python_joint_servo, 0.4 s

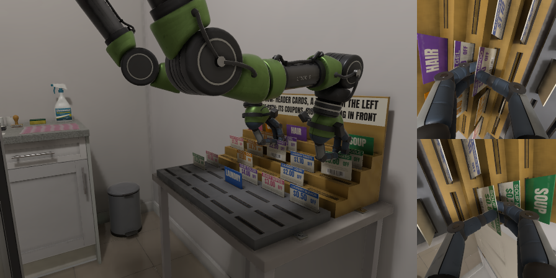R joints 2 22 74 10 -103 -1, 660 -198 106, 53 14 -83, 85 -9 52, 0, tips 0 8 135, 12 19 147, -12 20 146. L joints -17 26 67 12 -98 18, 661 19 106, 53 -15 -84, -85 -9 -52, 0, tips 0 -8 136, 12 -19 147, -12 -19 147. Torso joints 791. Base. Camera 23 -637 305, 50 84 -20, 86 -51 -1
right.servo_j([0.031, 0.379, 1.287, 0.171, -1.805, -0.013])
right.gripper.move(0.000)
right.move_thumb(0.000, 0.008, 0.135)
right.move_index(0.012, 0.019, 0.147)
right.move_middle(-0.012, 0.020, 0.146)
left.servo_j([-0.303, 0.459, 1.164, 0.206, -1.703, 0.306])
left.gripper.move(0.000)
left.move_thumb(0.000, -0.008, 0.136)
left.move_index(0.012, -0.019, 0.147)
left.move_middle(-0.012, -0.019, 0.147)
torso.move(0.791)
base.move(0.000, 0.000, 0.000)

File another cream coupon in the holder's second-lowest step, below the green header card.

right.servo_j([0.032, 0.378, 1.270, 0.181, -1.787, -0.008])
right.move_thumb(0.000, 0.009, 0.134)
right.move_index(0.012, 0.014, 0.145)
right.move_middle(-0.012, 0.016, 0.145)
left.servo_j([-0.305, 0.465, 1.111, 0.205, -1.658, 0.297])
left.move_index(0.012, -0.014, 0.146)
left.move_middle(-0.012, -0.014, 0.145)
